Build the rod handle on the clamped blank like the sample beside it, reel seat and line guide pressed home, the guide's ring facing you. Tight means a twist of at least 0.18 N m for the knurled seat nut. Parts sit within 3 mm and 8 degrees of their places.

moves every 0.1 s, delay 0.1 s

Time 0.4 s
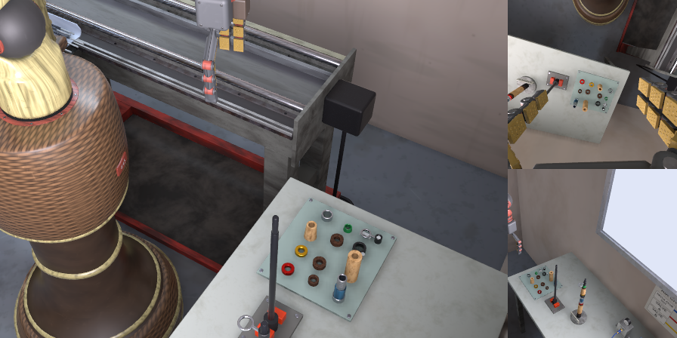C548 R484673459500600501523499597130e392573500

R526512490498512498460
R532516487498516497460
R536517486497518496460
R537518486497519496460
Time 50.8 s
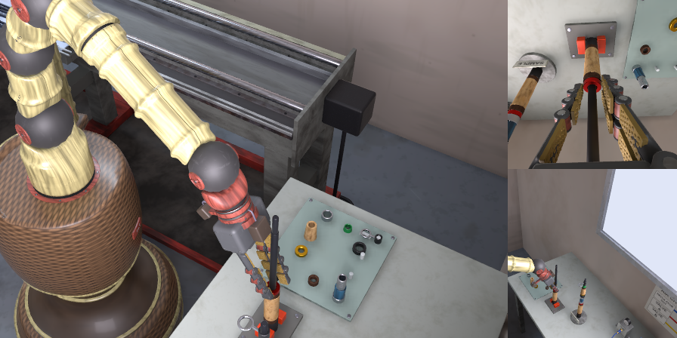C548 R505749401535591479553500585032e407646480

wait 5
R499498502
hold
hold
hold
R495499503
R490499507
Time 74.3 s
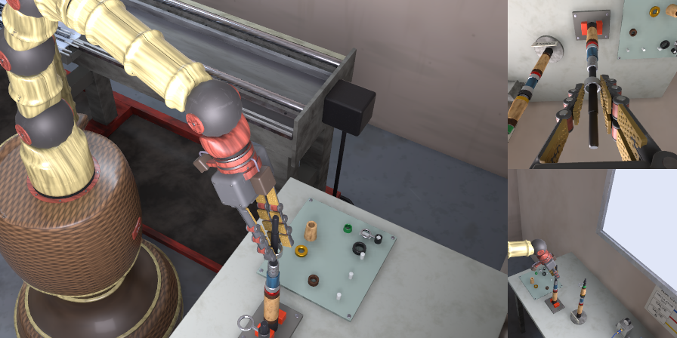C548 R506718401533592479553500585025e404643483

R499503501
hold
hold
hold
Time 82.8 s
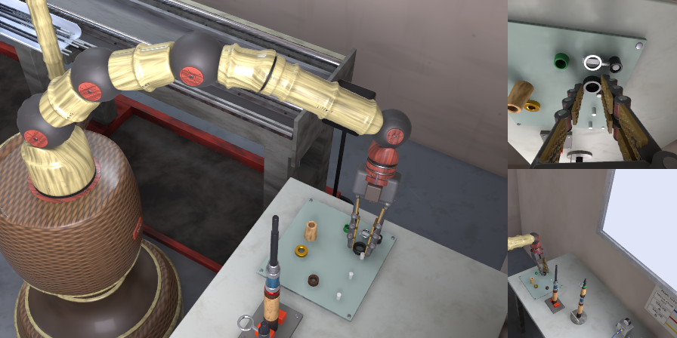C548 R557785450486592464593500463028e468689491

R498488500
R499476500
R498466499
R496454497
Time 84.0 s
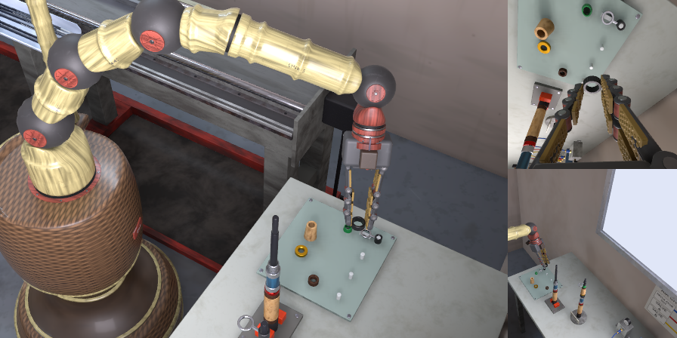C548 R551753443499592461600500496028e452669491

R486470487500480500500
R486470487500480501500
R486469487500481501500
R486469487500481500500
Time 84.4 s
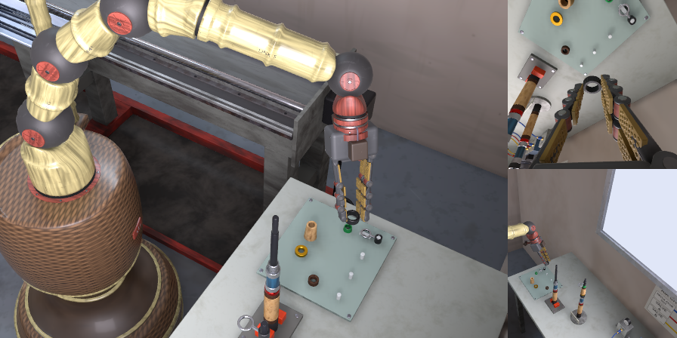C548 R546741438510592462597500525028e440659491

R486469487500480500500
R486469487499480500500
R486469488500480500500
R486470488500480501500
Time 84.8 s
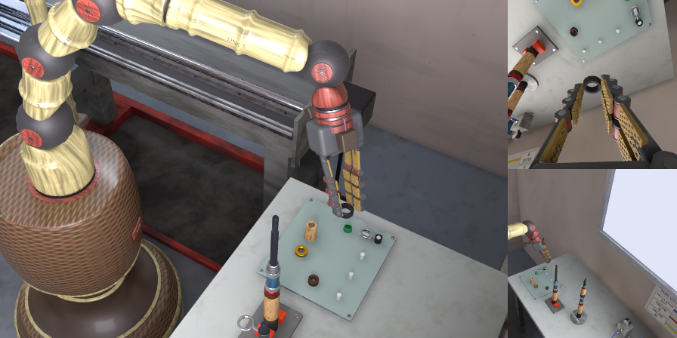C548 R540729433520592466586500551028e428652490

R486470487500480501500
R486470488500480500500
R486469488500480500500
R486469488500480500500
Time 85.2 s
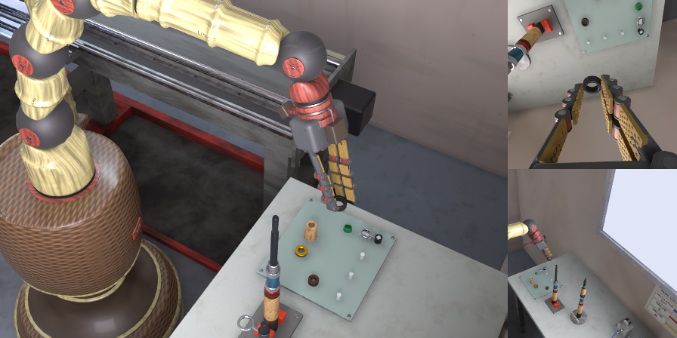C548 R534715427530592475565500576028e418646488

R486469488500480500500
R486470488500480501500
R486471488499480501500
R486470488500480500500
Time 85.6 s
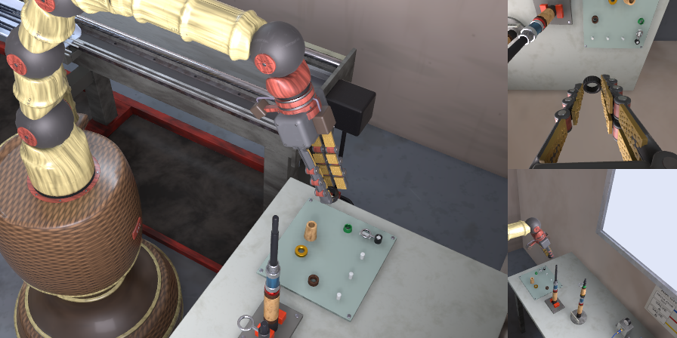C548 R529703422536592484540500591028e413644485

R486470489500480500500
R485469488500480500500
R486470489500480500500
R488475490500480500500
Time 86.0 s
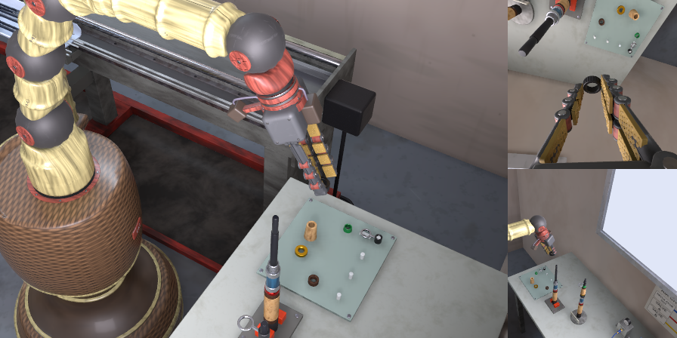C548 R524692418539592494516500599028e412644482

R489479492499480501500
R489481492499482501500
R486480490500485500500
R476482481500491500500
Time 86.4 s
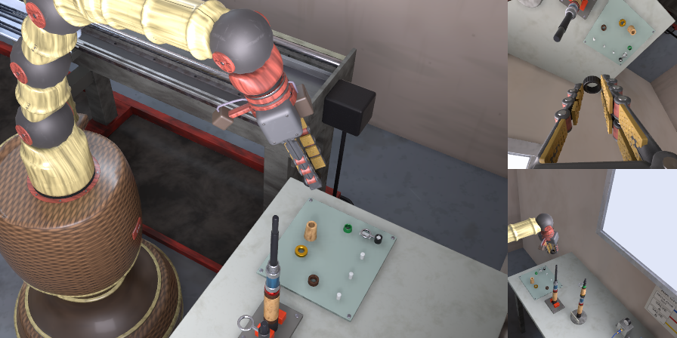C548 R519683413539592505487500599028e415647474

R468486472
R467494471500500500500
R473504477
R485517487
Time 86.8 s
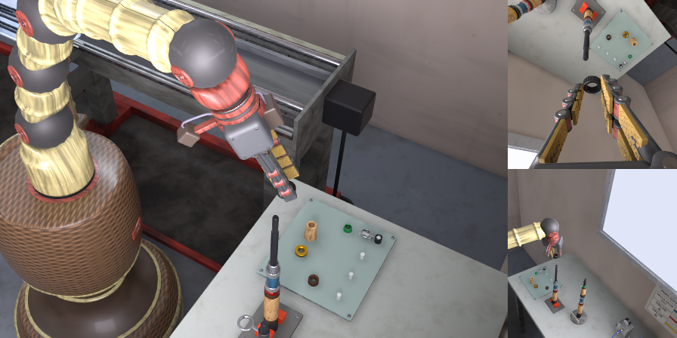C548 R508680402539592507484500599028e412647470

R493525496
R498529501
R498530502
R499534501
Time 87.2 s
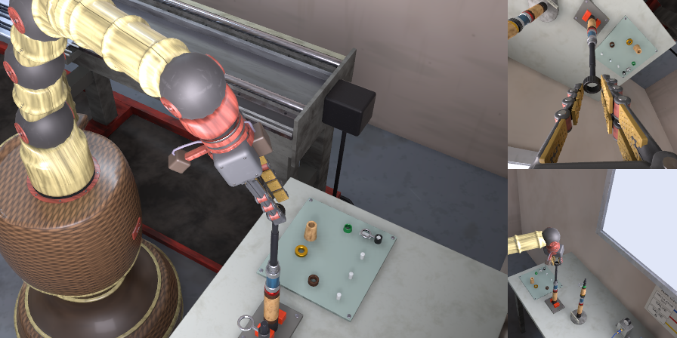C548 R506691400539592506484500599028e409646471

R499540501
R499543501
R499541502
R498525502
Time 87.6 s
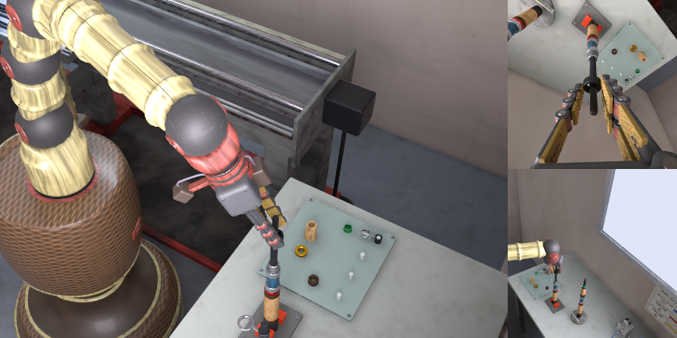C548 R505708400538592506484500599028e407646473

hold
hold
hold
hold
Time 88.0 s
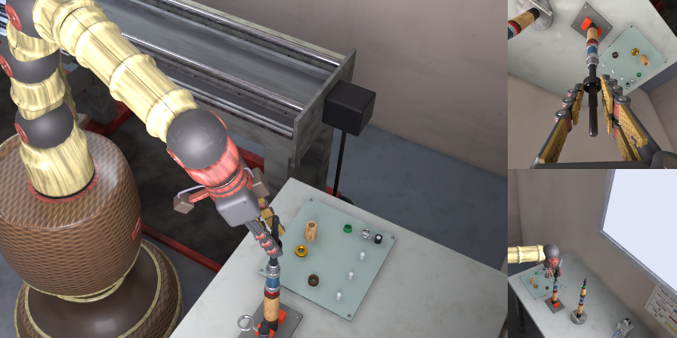C548 R505713400538592506484500599028e407646473

hold
R500498502
R500498503
hold
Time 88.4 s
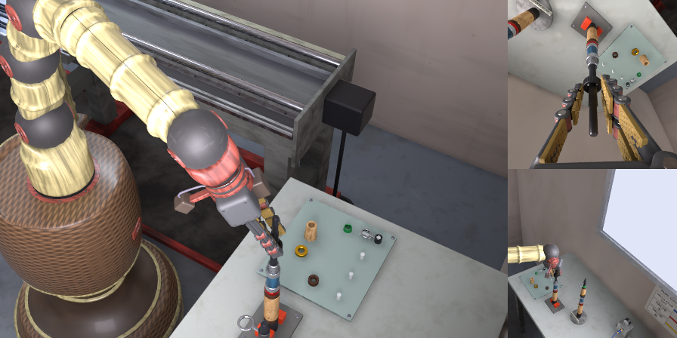C548 R505713400538592506484500599028e407646473

hold
hold
R499509501
R499520501
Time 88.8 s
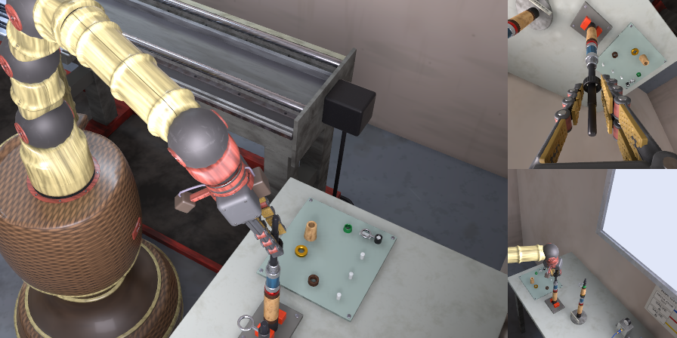C548 R505713400539592506484500599028e407646473

R499521501
R499512501
hold
hold
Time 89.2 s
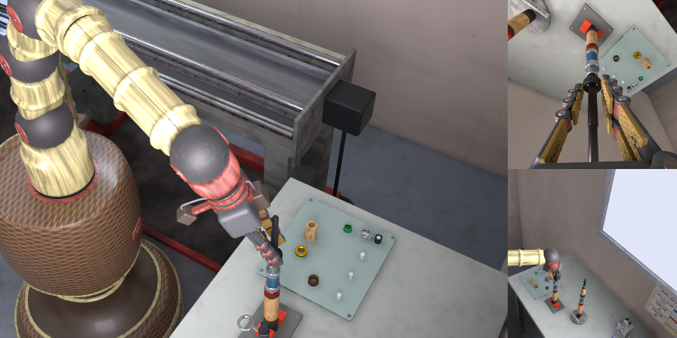C548 R505721400539592506484500599028e407647473

hold
R500502501
R500505501
R499508501
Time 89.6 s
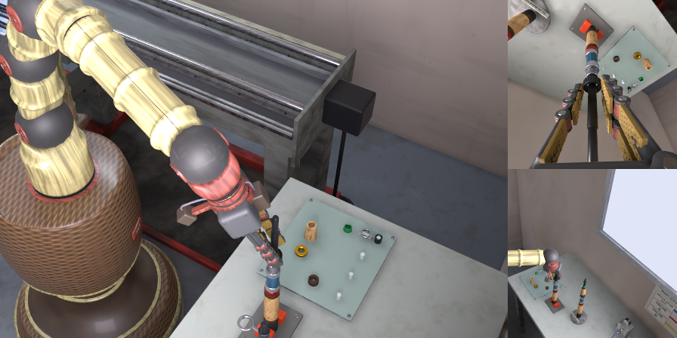C548 R505722400538592506484500599028e407647473

R499508501
R499509502
R499510502
R499508502
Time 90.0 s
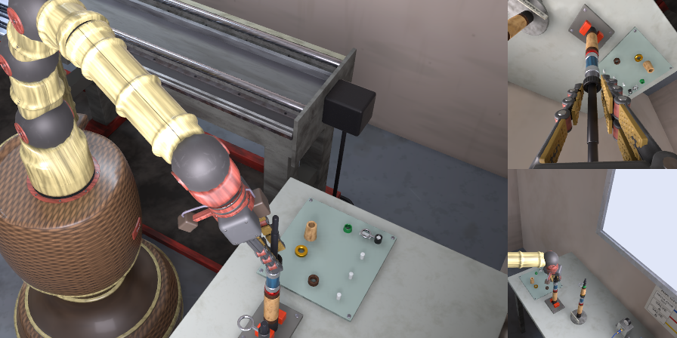C548 R505726401538592506484500599028e408647473

R499505501
R499501501
R499500502500499500500
hold
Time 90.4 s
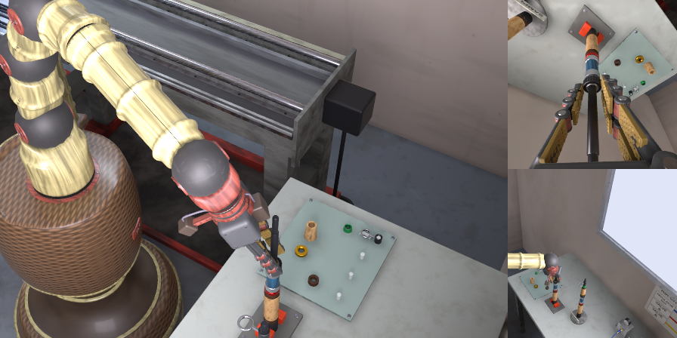C548 R505728400539592506484500599028e408648472

hold
R499500502500511500500
R500500502500524500500
R500500503500535500500
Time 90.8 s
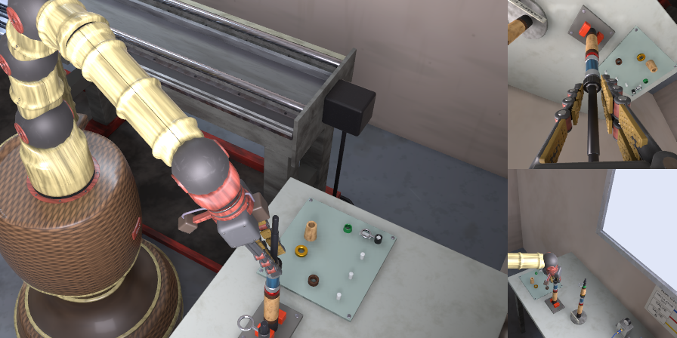C548 R505728401539592500499500600028e407646475

R500500503500541500500
R500500503500544499500
R500500502500544499500
R500499502501544499500
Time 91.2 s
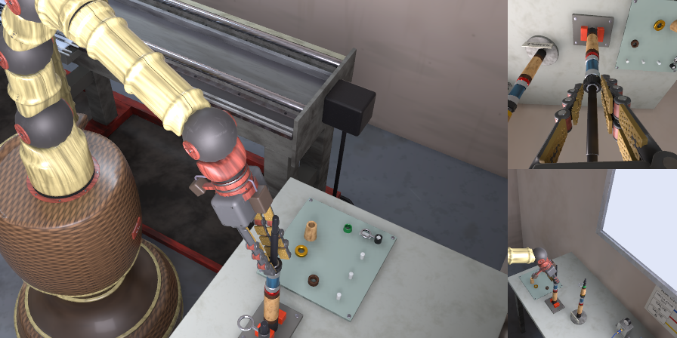C548 R505728401532592477556501583028e404644483

R501499502501544499500
R501499502501544499500
R501499501500545499500
R501499501500548499500
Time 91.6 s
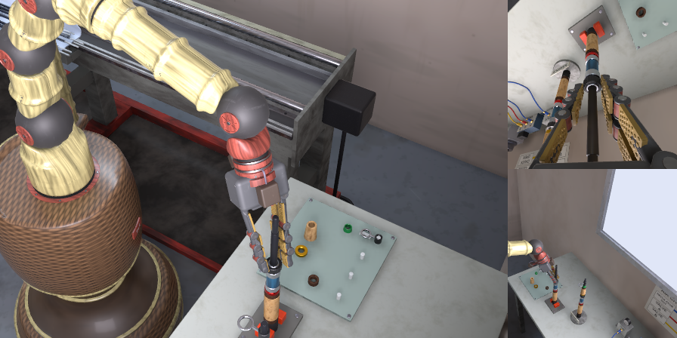C548 R506728402515592464591501541028e408645484

R501499501500552498500
R501499500500555498500
R501499500500557498500
R501499500500557498500
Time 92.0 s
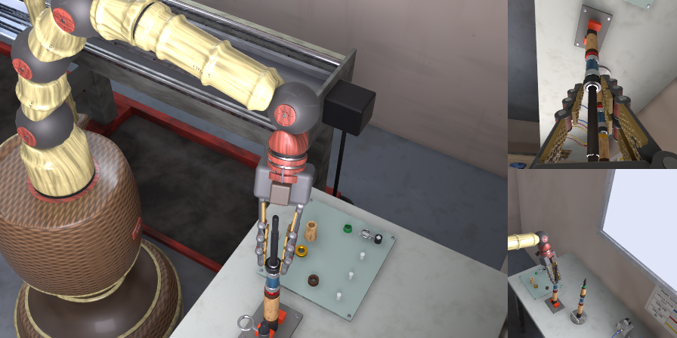C548 R507728402487592463595501469028e422651480

R500499500499557498500
R500499500499556498500
R500499500499553499500
R499499500499543499500
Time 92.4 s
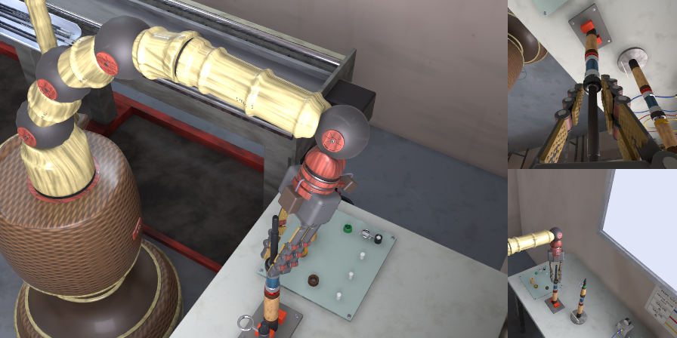C548 R507728401464592484544501410028e440664469

R499499501499531499514
R498499501499517499500
R499499502499507499500
R499499502499502499500
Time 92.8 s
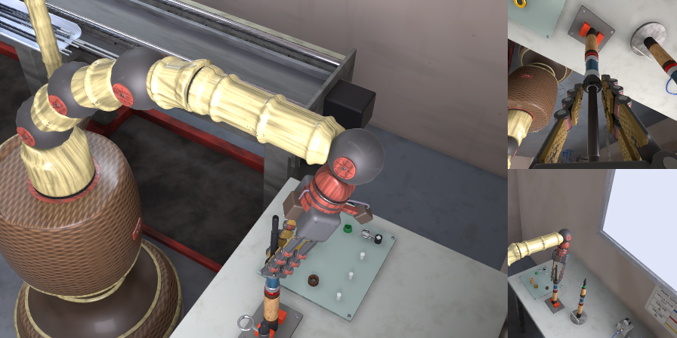C548 R508728401461592498507501400032e447674460

hold
hold
hold
hold
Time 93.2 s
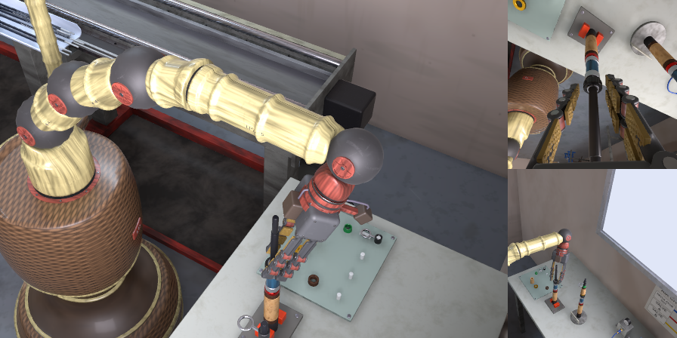C548 R508729401461592498506500400042e447674460

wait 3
R498498502
hold
R498498502
hold
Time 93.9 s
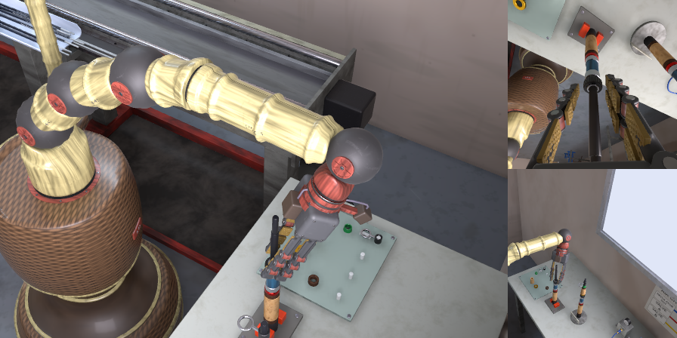C548 R507728401461592498506500400042e446674460

hold
R498499501500489500500
R498499501500475500500
R498497503499460500500
R499497504499450500500
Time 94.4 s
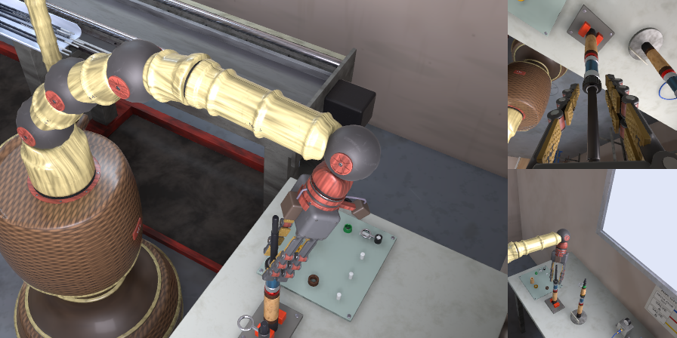C548 R507729401462592492522500402042e444670463

R498497503499445500500
R498498502500444500500
R497498501500443500500
R498499501500443500500
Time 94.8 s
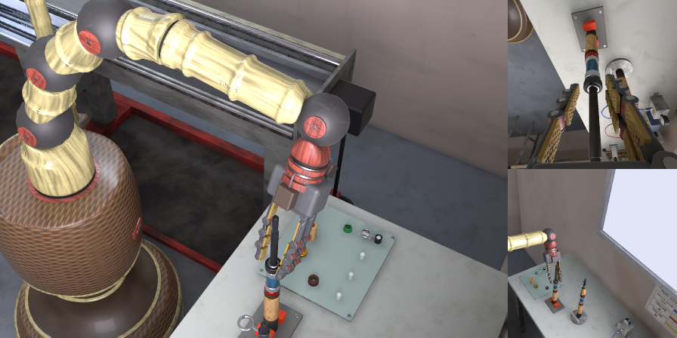C548 R507729402478592468582500443042e431656476

R497498501500445500500
R497499501500446500500
R498499500500450500500
R498499500500454500500
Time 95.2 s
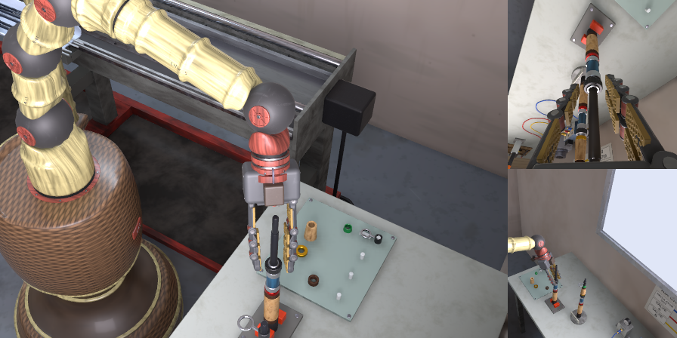C548 R506729402507592462598500519042e413647484

R498498499500456500500
R498499499500457500500
R498499499500458500500
R498499500500457500500
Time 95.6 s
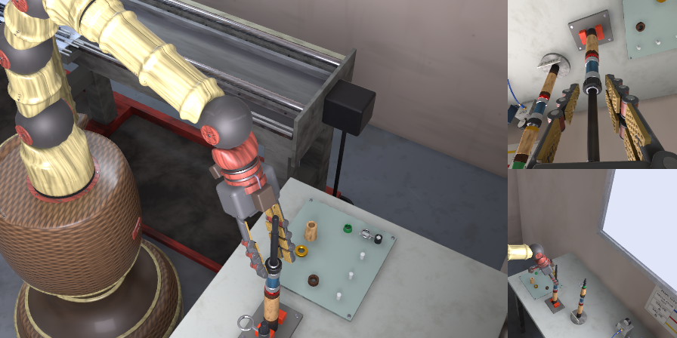C548 R505729401529592474567500574042e405644484

R499499500500456501500
R499498499500454501500
R499499499500451500500
R499499499500447500500
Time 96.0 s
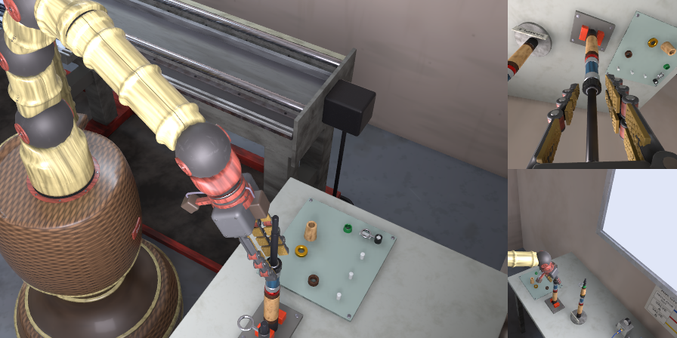C548 R505729401539592499503500600042e407647474

R499500499500445500500
R500500500500446500482
R500500500500454500500
R500499501500466500500
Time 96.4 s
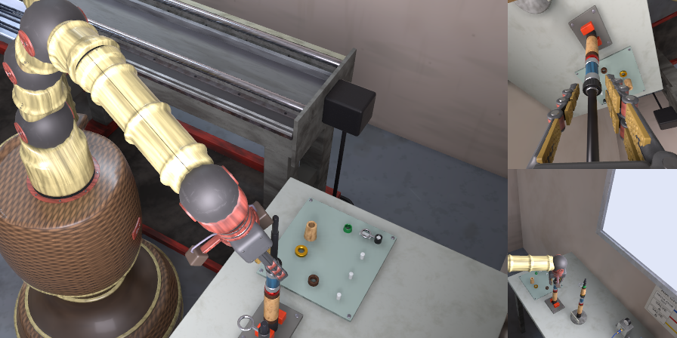C548 R505730400531592523440500580042e415654462

R499498502500481500500
hold
R498498502
hold
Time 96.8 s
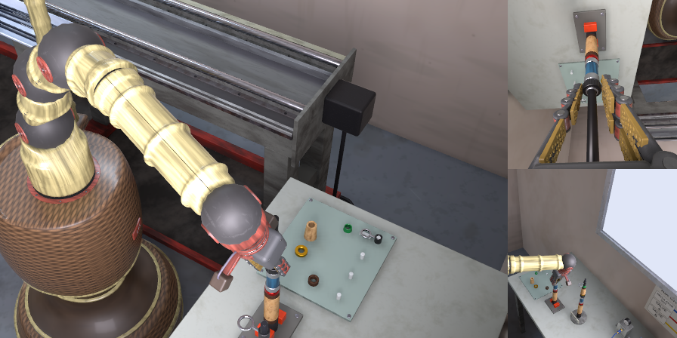C548 R506730400523592532418500557029e420659456

hold
R498499502500500501494
hold
hold
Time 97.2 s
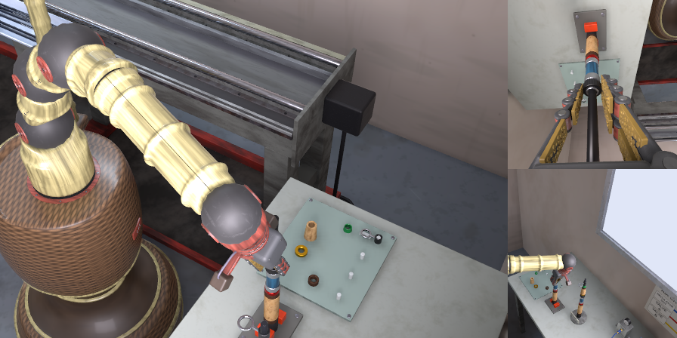C548 R506730400522592532418500557028e420659456

R498499502500512500500
R497499502500525500500
R497499503500540500500
R497499503500550501500
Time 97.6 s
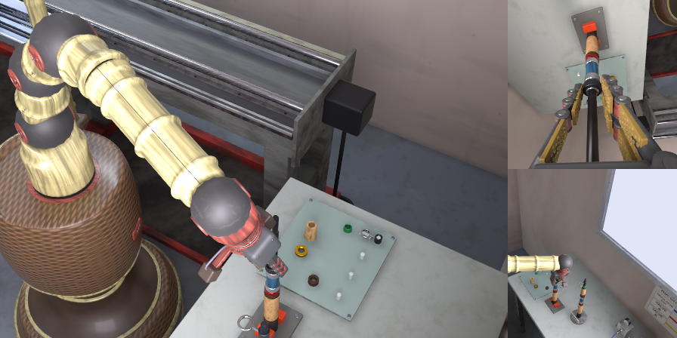C548 R505730400530592526433501574028e417656460

R497498504500555500500
R497498504501555500500
R498498504501552500500
R498498504501548500500
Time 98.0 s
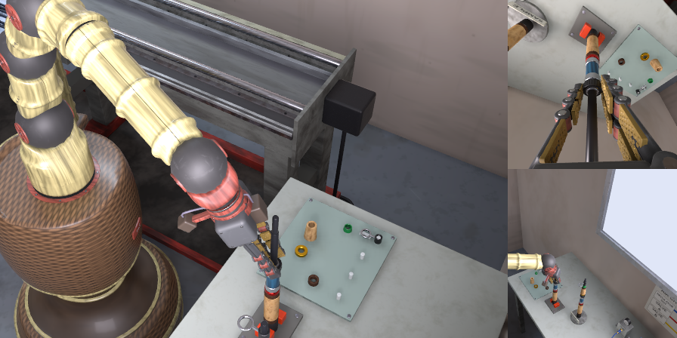C548 R505730401540592498503501600028e407647475

R499498503501545500500
R499498503501543499500
R499498503501543499500
R500498503501543499500
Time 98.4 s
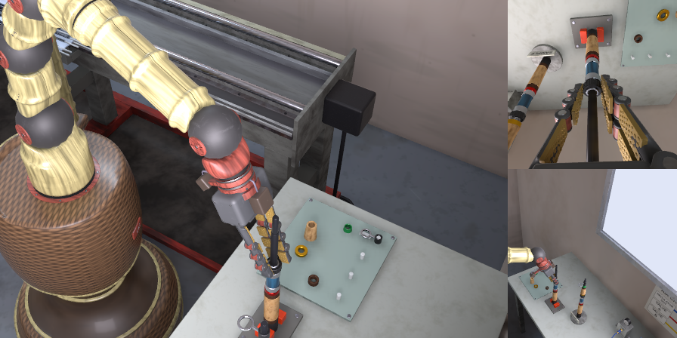C548 R505730402531592475561501579028e404644483

R500497502501543499500
R501497502501545499500
R501497502500549499500
R501497501500552499500
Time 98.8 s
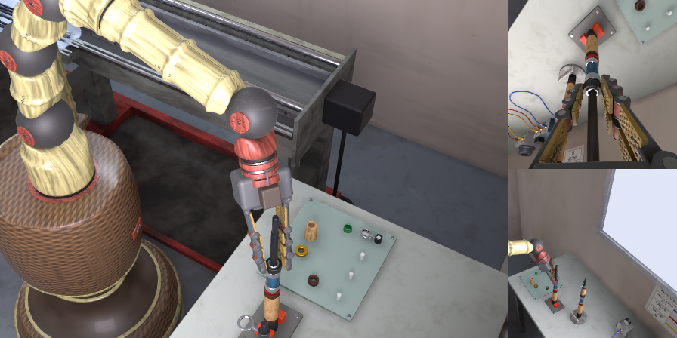C548 R506730402510592462596501527028e410646484

R501497501500554499500
R501497500499555498500
R501498499499556498500
R500498499499556498500
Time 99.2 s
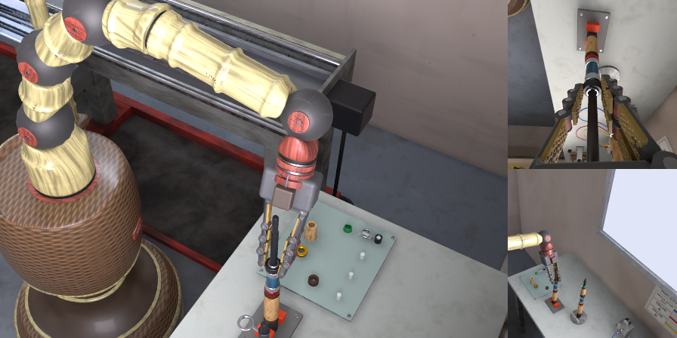C548 R507730402480592466588501452028e427653478

R500498499499556499500
R499498499498554499500
R499498499498544499500
R498498499498532499514
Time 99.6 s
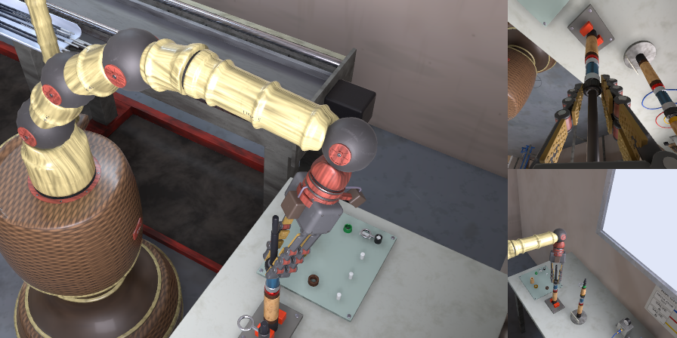C548 R508730401461592492522501403028e445671463

R498498500499518499500
R498498501499507499500
hold
R499498501499500500500
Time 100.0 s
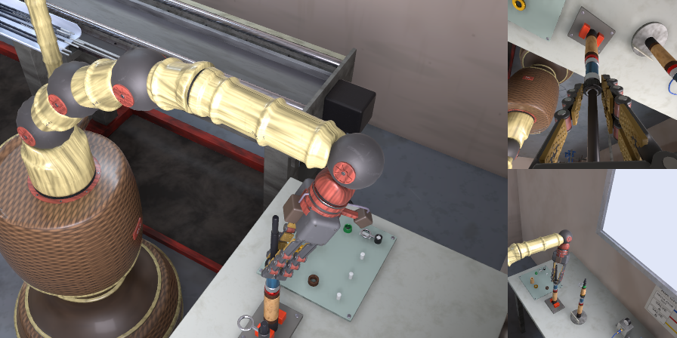C548 R508730401461592498506501400031e447674460

hold
hold
hold
R498498502
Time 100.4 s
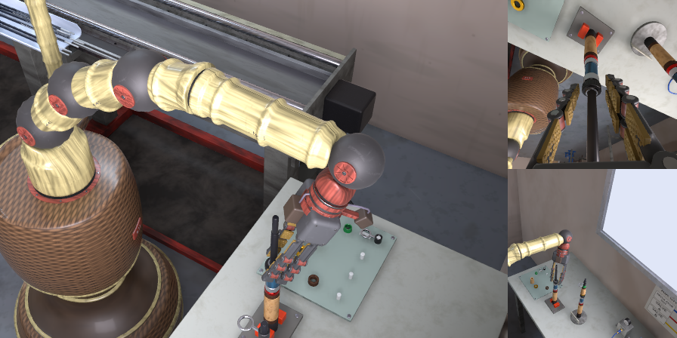C548 R508730400461592498506500400042e447675460

hold
hold
hold
R499498502500488500500
R499498503500475500500
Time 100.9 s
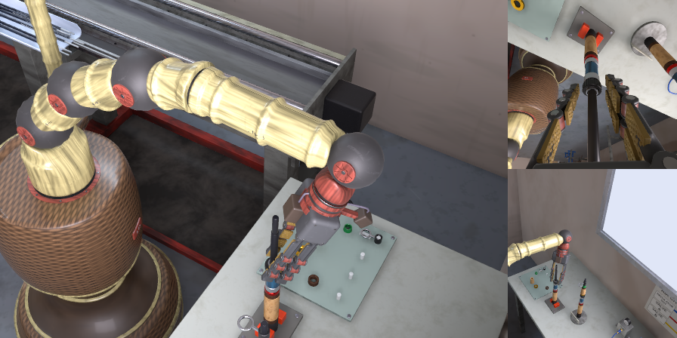C548 R508730400461592498506500400042e447675460

R498497504499461500500
R498497504499450500500
R497497503500444500500
R497497503500443500500
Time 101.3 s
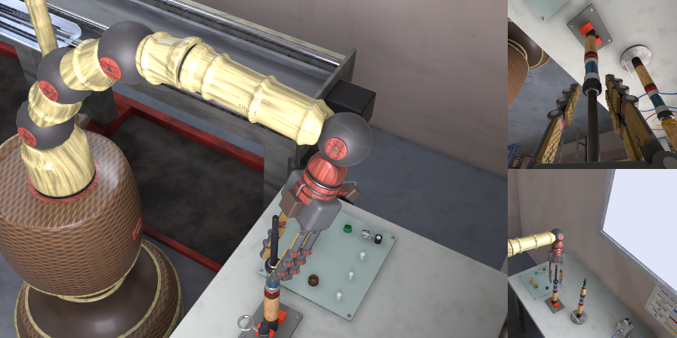C548 R507730401469592476562500422042e435660473

R497498502500444500500
R497498502500444499500
R497498501500445500500
R497498500500446500500
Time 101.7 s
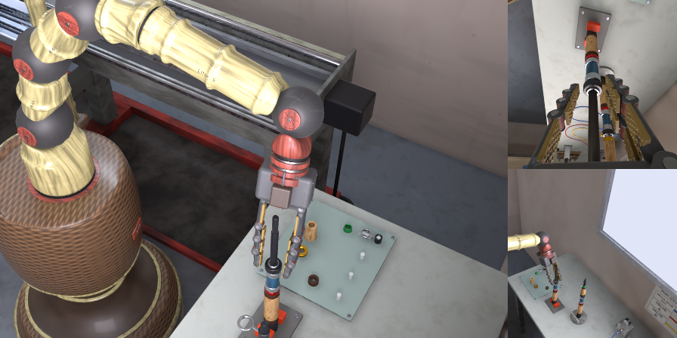C548 R506730402492592462598500481042e422651481

R498498500500450500500
R497498499500454500500
R497498499500456500500
R498499499501457500500
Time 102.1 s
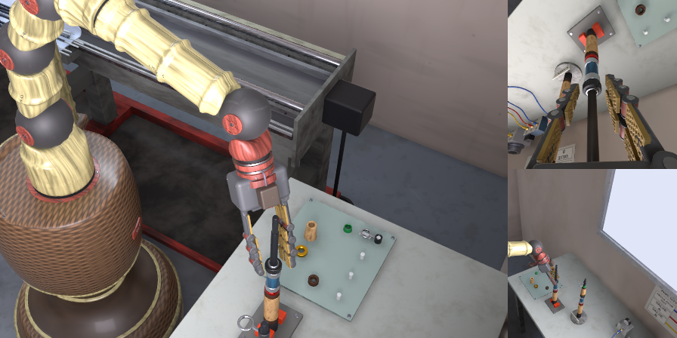C548 R505730402522592467582500557042e406644485

R498498499500458501500
R499499499500457501500
R499499499500455500500
R499499499500454500500
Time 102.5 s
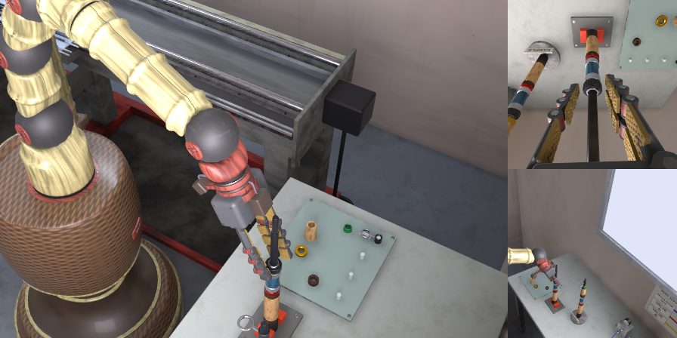C548 R505730401535592483542500591042e404645482

R499498499500451500500
R499498500500447500500
R500499499500445500500
R501499500500446500482
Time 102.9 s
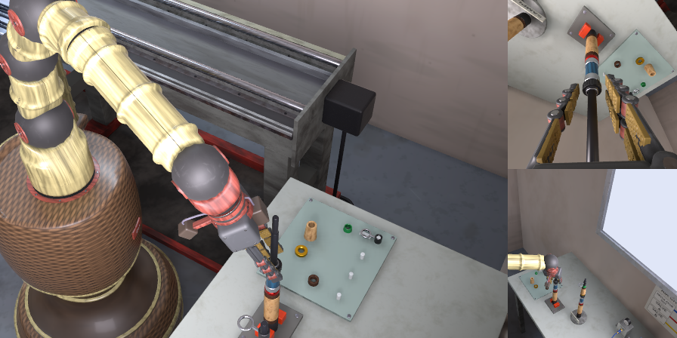C548 R505730400538592510475500597042e409649470

R501499501500454500500
R500499502500466500500
R499498502500481500500
hold
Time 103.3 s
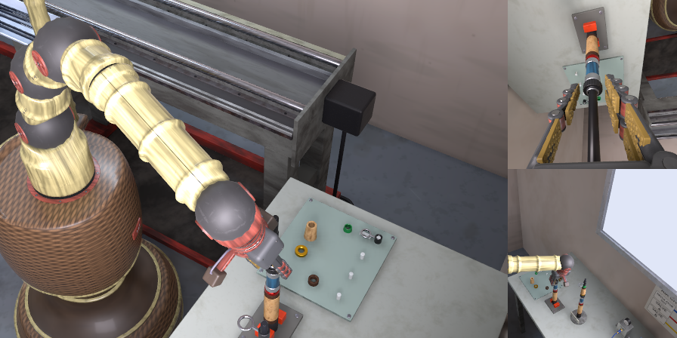C548 R506730400525592531421500562038e419658457

hold
hold
hold
R498498502499500501495
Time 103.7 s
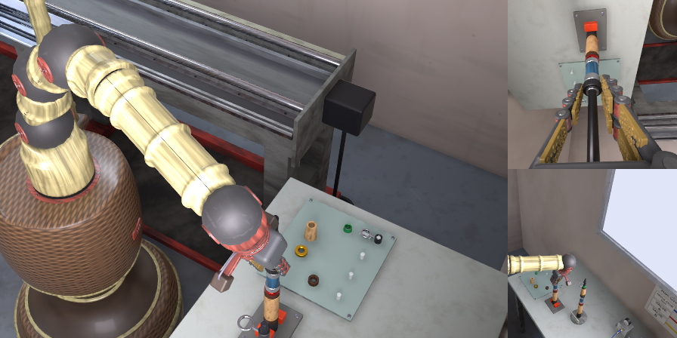C548 R506730400523592533418500557028e420659456

hold
hold
R498498502500512500500
R498498502500525500500
